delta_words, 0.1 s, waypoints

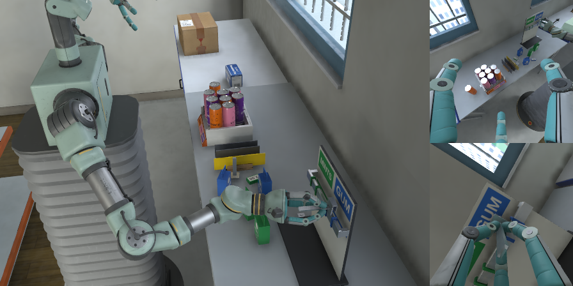R 249 808 834, 99 0 -15, 0 100 -1, 1, tips 0 -11 148, 7 4 146, -7 4 146. L -298 497 1591, 74 58 -34, -15 -34 -93, 142, tips 0 82 147, 71 -41 147, -71 -41 147. Base. Camera 1047, -2 57 82, 100 4 0

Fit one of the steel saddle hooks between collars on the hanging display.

R right 1 tipaway 0 close 1t500515492i494491495m505490495 L right 0 tipaway 0 B500499500
